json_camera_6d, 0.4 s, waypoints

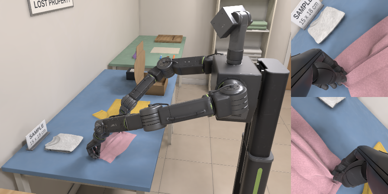R -148 198 1472, 19 91 36, -91 3 41, 0, tips 12 37 104, 19 41 105, 3 40 106, -11 38 102, -24 40 92. L -241 294 1271, 19 92 35, 91 -3 -41, 0, tips 14 -39 105, 19 -47 107, 3 -37 104, -10 -38 102, -23 -40 92. Base. Camera 821, -1 -91 -42
{"right": {"position": [-0.148, 0.198, 1.472], "rotation": [-0.368, 0.407, -0.836, -0.910, 0.029, 0.415], "gripper": 0.000, "thumb": [0.012, 0.037, 0.104], "index": [0.019, 0.041, 0.105], "middle": [0.003, 0.040, 0.106], "ring": [-0.011, 0.038, 0.102], "little": [-0.024, 0.040, 0.092]}, "left": {"position": [-0.241, 0.294, 1.271], "rotation": [0.368, -0.395, 0.842, 0.910, -0.031, -0.413], "gripper": 0.000, "thumb": [0.014, -0.039, 0.105], "index": [0.019, -0.047, 0.107], "middle": [0.003, -0.037, 0.104], "ring": [-0.010, -0.038, 0.102], "little": [-0.023, -0.040, 0.092]}, "base": [0.000, 0.000, 0.000]}

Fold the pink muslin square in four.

{"right": {"position": [-0.137, 0.201, 1.468], "rotation": [-0.368, 0.406, -0.837, -0.908, 0.039, 0.418], "gripper": 0.000, "thumb": [0.018, 0.069, 0.083], "index": [0.014, 0.019, 0.093], "middle": [0.005, 0.028, 0.099], "ring": [-0.011, 0.038, 0.102], "little": [-0.023, 0.040, 0.092]}, "left": {"position": [-0.230, 0.296, 1.266], "rotation": [0.369, -0.393, 0.842, 0.908, -0.039, -0.416], "gripper": 0.000, "thumb": [0.018, -0.076, 0.082], "index": [0.015, -0.021, 0.094], "middle": [0.005, -0.028, 0.099], "ring": [-0.010, -0.038, 0.102], "little": [-0.023, -0.040, 0.092]}, "base": [0.000, 0.000, 0.000]}
